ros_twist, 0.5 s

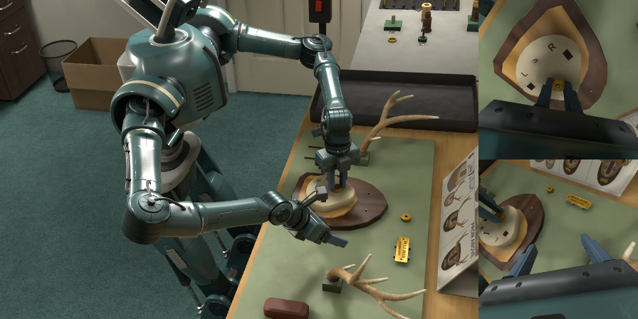R 484 -216 105, 50 50 -71, 71 -71 0, 86. L 464 -13 83, -1 -1 -100, 79 61 -1, 23. Base. Camera 682 -1246 1118, -30 75 -60, 95 30 -10

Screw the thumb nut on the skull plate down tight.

right_twist: {linear: {x: 0.000, y: 0.000, z: 0.000}, angular: {x: 0.00, y: 0.00, z: 0.00}}
right_gripper: {position: 0.086}
left_twist: {linear: {x: 0.000, y: 0.001, z: -0.001}, angular: {x: 0.03, y: 0.02, z: 1.30}}
left_gripper: {position: 0.033}
cmd_vel: {linear: {x: 0.000, y: 0.000}, angular: {z: 0.000}}
